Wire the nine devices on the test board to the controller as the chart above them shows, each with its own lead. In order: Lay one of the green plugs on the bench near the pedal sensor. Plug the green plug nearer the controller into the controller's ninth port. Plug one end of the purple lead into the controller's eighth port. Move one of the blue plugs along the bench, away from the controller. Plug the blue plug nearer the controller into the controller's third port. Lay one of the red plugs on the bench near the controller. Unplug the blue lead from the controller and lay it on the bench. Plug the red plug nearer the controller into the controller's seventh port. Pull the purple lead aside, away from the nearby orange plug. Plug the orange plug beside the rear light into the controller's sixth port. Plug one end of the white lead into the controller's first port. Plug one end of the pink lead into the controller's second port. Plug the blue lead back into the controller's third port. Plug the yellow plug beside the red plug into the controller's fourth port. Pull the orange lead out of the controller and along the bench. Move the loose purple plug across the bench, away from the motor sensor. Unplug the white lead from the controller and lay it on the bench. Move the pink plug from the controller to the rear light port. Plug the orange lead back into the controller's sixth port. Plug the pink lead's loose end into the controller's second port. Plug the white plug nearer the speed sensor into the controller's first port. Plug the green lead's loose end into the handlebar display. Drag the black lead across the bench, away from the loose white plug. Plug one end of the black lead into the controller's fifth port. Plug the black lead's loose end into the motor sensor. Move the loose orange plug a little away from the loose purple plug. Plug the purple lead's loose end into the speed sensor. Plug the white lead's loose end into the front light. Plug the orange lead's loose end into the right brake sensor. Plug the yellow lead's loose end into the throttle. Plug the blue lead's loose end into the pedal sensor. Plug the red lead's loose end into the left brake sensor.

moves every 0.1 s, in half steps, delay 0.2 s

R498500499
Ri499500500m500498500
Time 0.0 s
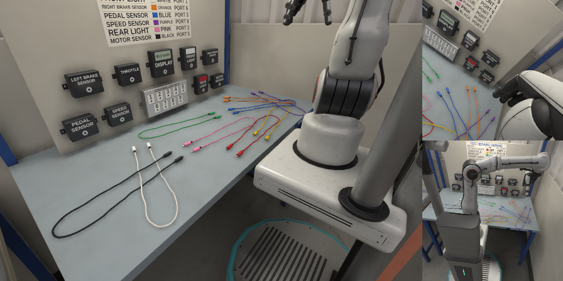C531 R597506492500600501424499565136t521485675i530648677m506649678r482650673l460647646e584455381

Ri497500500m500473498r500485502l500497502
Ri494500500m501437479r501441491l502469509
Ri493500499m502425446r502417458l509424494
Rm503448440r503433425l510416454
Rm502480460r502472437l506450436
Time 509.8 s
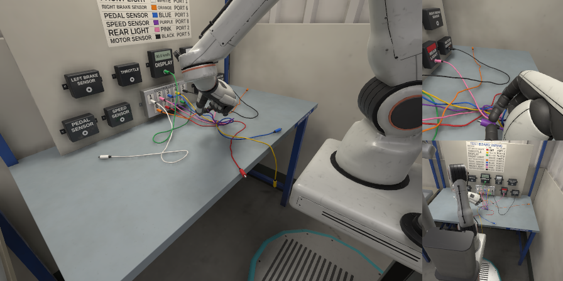C531 R496580435468586541579500561000t523549656i526575658m509564588r486561579l469560572e570462366

hold
hold
hold
hold
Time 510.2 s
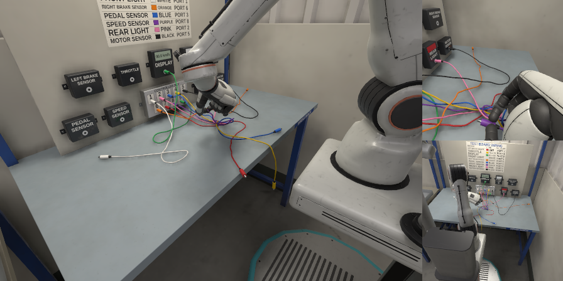C531 R496580435468586541579500561000t523549656i526575658m509564588r486561579l469560572e570462366

hold
hold
hold
hold
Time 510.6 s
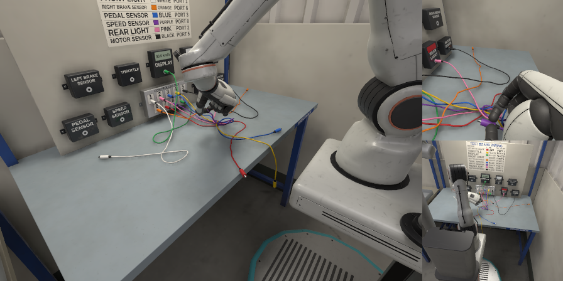C531 R496580435468586541579500561000t523549656i526575658m509564588r486561579l469560572e570462366

hold
hold
R501500498
R490500490
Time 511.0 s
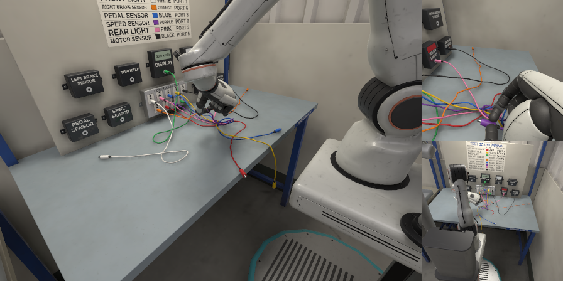C531 R496580435468586541579500561000t523549656i526575658m509564588r486561579l469560572e570462366

R479498482499498502500
R469498475498496503500
R466500472496496502500
R460500473496496502500
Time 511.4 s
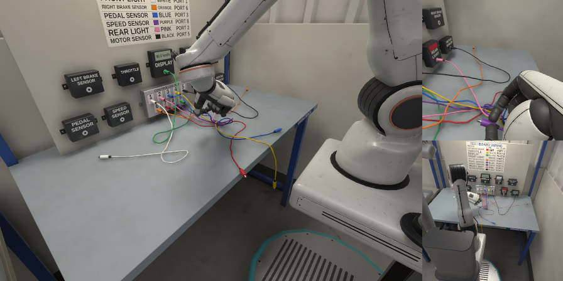C531 R493580432467586540578501562000t523549656i526575658m509564588r486561579l469560572e568462365

R456500472495496504500
R450502473495496504500
R445502474496494505500t503514493i503488492m500500501
R441502476496494505500t503513494i503488493
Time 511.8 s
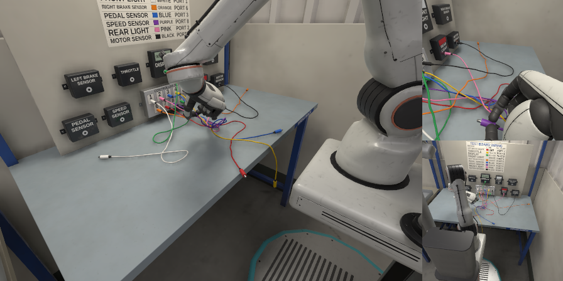C531 R483581426465586537577504564000t523549656i526575658m509564588r486561579l469560572e563465364

R437504478495494504500t503515493i503486492
R435506484495494504500t502513494i500488493
R433506490494494505500t502515493i497486491
R432506494494494505500t504517491i496485489
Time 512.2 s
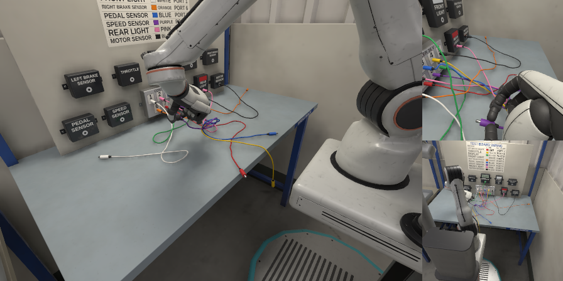C531 R471582421462586534575507566000t524549656i533575658m509564589r486561579l469560572e557468364

R430508500495492506500t505519490i503482488
R431510506495492506500t505521489i504481487
R432508512495494506500t506523488i505479486
R432508517495494506500
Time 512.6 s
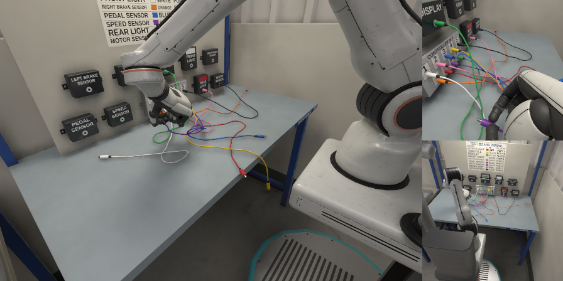C531 R453584419458586528571512569000t523549656i526575659m509564589r486561579l469560572e546476365

R437510521494494505500
R442510524496494505500i505479485
R447510525496494505500
R451510526496494505500
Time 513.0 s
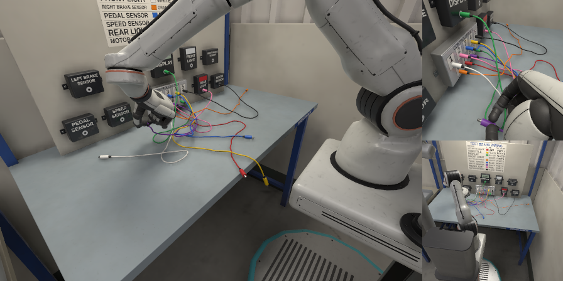C531 R439587422455586524569516571000t523549656i526575659m509564589r486561579l469560572e540482367

R454510528496494505500
R457510528496496505500
R461508526496496505500
R469506522498496506500
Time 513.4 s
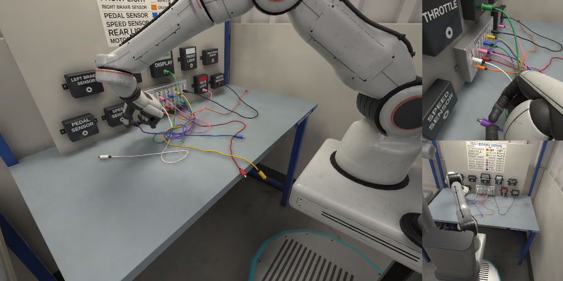C531 R426590428453586519565520573000t523549656i526575659m509564589r486561579l469560572e531493371

R474504521
R488500513
R496498505499498502500t505519490i504482488
R503496500t505516492i503485490m500500499
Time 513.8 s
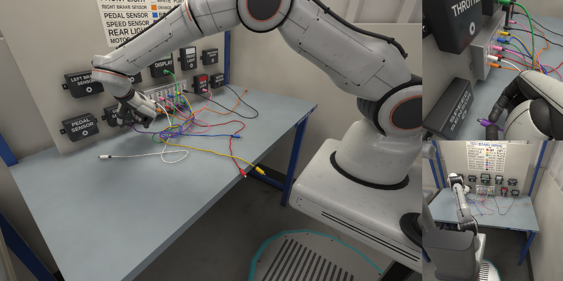C531 R419592433451585517563522574000t523549656i526575659m509564589r486561579l469560572e528498374

Rt504512494i502489493l500500499
R503498500
Ri500489493l501500500
Rm500500501l501500501
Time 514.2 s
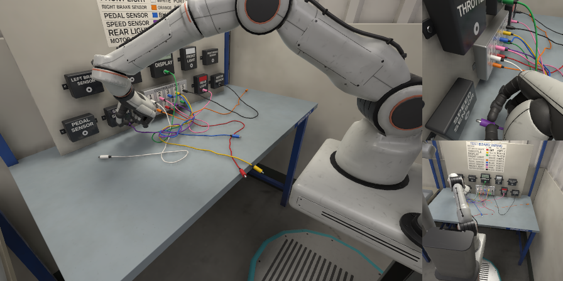C531 R419592433450585516563523574000t524549656i528575659m509564588r486561579l469560572e528497374

hold
hold
hold
hold
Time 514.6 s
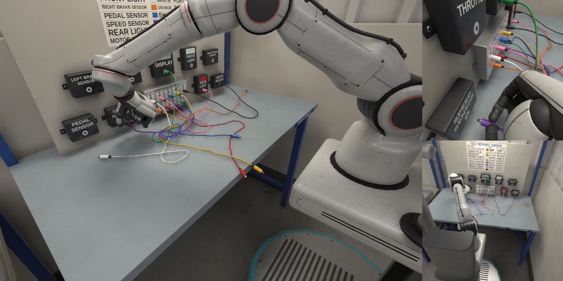C531 R419592433450585516563523574000t523549656i526575658m509564589r486561579l469560572e528497374

hold
hold
hold
R495494506498502499500
R490492513498502496500
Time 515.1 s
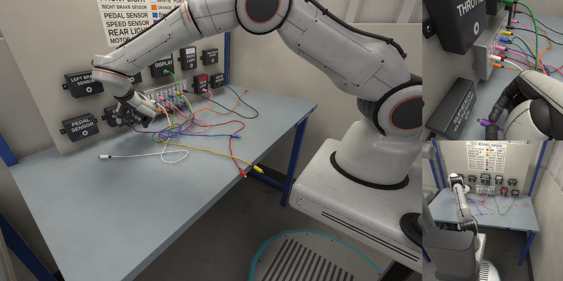C531 R419592433450585516563523574000t523549656i526575658m509564589r486561579l469560572e528497374

R488492516496502495500
R489494514495500496500
R492496511
R494496508500500500500
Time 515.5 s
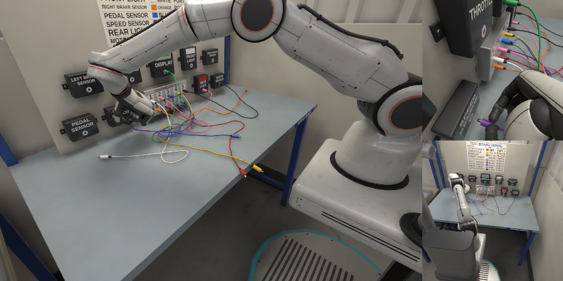C531 R417591435453587515564522573000t523549656i526575658m509564589r486561579l469560572e526502375

R496498505
R496498505
R496496505t504513494i503488493
Rt504515493i503486492
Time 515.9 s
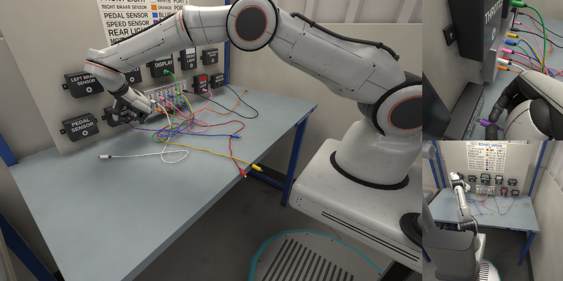C531 R415591437454587514564523573000t524549656i526575658m509564589r486561579l469560572e525506377

Rt504517492i503484490
Rt504519491i502482488
Rt505521489i503480486
R500498503t506523488i505479486
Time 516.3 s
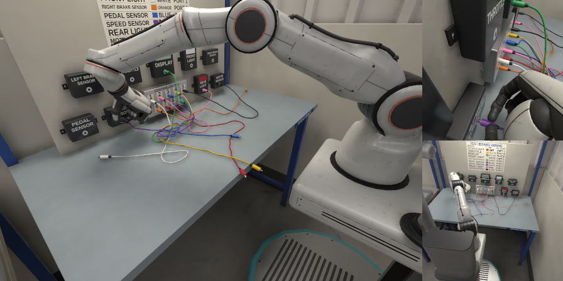C531 R414591437453587514564523573000t523549656i527575659m509564589r486561579l469560572e524506377

hold
hold
hold
hold
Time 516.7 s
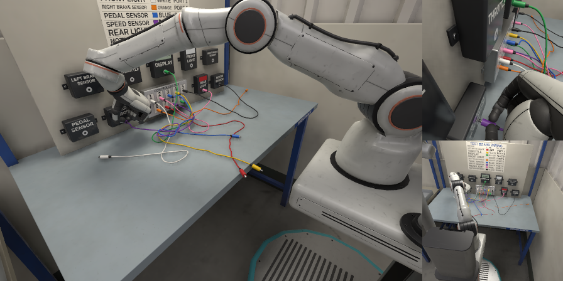C531 R414591437453587514564523573000t523550656i526575658m509564589r486561579l469560572e524507377

R500496503
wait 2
R498496506
R495494506
R494494508500502500500
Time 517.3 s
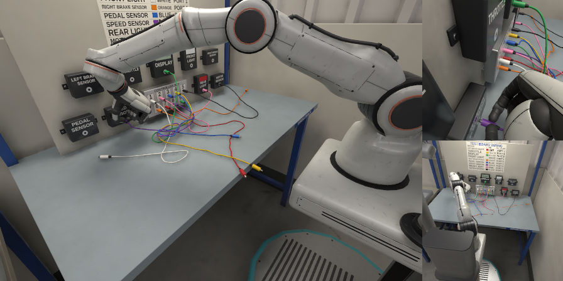C531 R414591437453587514564523573000t523549656i526575658m509564589r486561579l469560572e524506377

R494496508
R491496508
R490494510499502502500
R491494508
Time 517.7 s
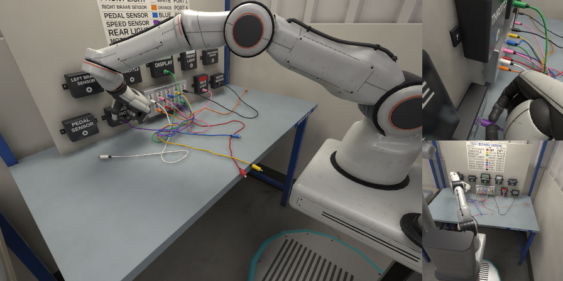C531 R414591438454588514565523572000t523550656i526576658m509564589r486561579l469560572e523509377

R494494508
R490496510502502501500
R490496510t504522489i505478485
hold
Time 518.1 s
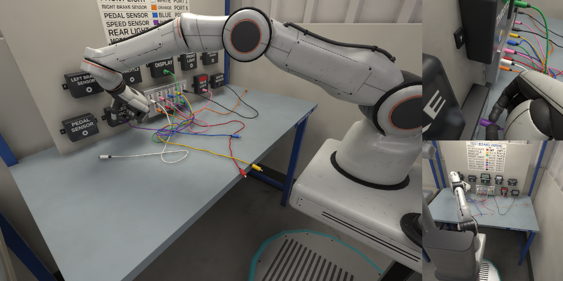C531 R413590438454588514566523572000t523550656i526576659m509564589r486561579l469560572e522511378

hold
R495494506502498501500
R499496504
R502496504
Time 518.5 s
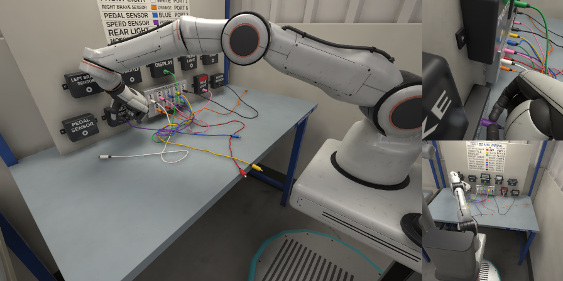C531 R412591439454588515567523571000t522551655i526576659m509564589r486561579l469560572e522512378

R500496503500498500500
R499496504
hold
Rt505520490i505480486
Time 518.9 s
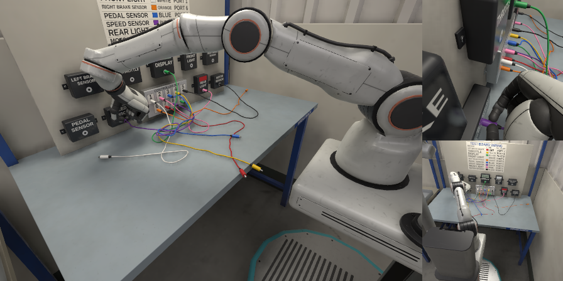C531 R412591439454588515566523572000t522550655i526576659m509564589r486561579l469560572e522511378

R500496503t505517492i504482488
R504496501t504514493i503484490
R506496499500498503500t504513494i503486491
Rt502512495i501487492
R503494500500498500500t502511494i500488492
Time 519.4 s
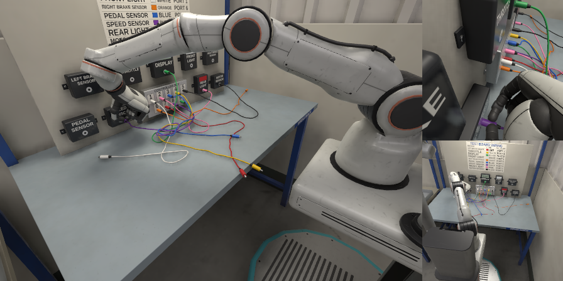C531 R413591439454587514566523572000t523550655i529576659m509564589r486561579l469560572e522510378

Rt503509496i502490494
Rt503508496i502491494
Rt502507497i501492495
Rt502506497i501494496
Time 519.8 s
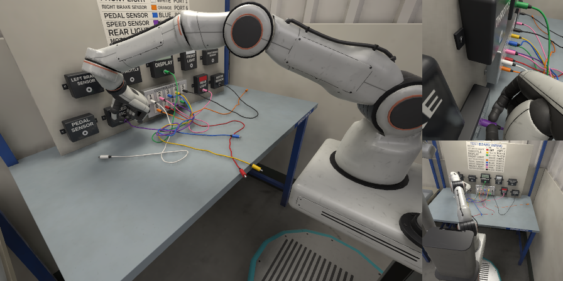C531 R413590439453587514565523573000t523550655i527576659m509564589r486561579l469560572e523509377

Rt501502499i501498499
Rt500499500i500501500
Ri500501500
Rt500498500i500502500
Rt500497500i500503500
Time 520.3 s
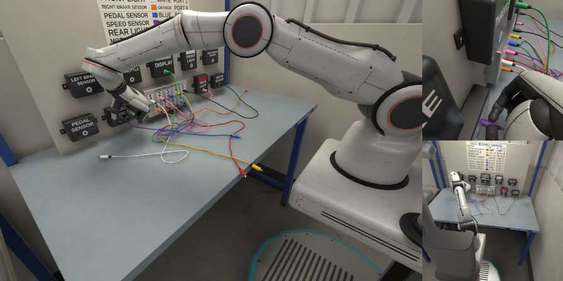C531 R413590439453587514565523573000t523549655i527576659m509564589r486561579l469560572e523509377

Rt500494500i499507500m500499503r500499502l500499502
Rt501494500i499510499m500499508l501496504
Rt501498499i499508498m500499508r500497508l501497507
Rt501501499m500500509r500498505l501499504
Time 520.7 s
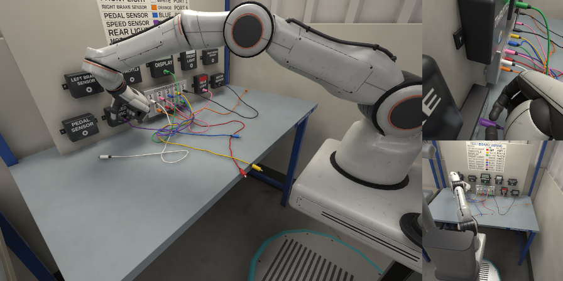C531 R413590438453587514565523573007t523544655i526582659m509563591r486561580l468559573e523509377

Rt501503499i500501499m500499508r500498509l500501505
Rm500498505r500499507l500500504
R506494499m500500503r500499506l500500504
R510478497m500500502
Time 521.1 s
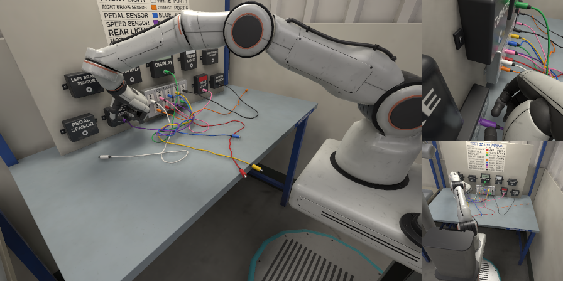C531 R413590438453587514565523573010t524544654i525588657m509562602r486558588l469557579e523509377

R516456492l501500502
R524430481503496500500i499499500l501499501
R529420467503488500500t500498501i499501500l501499501
R524436451506478499500
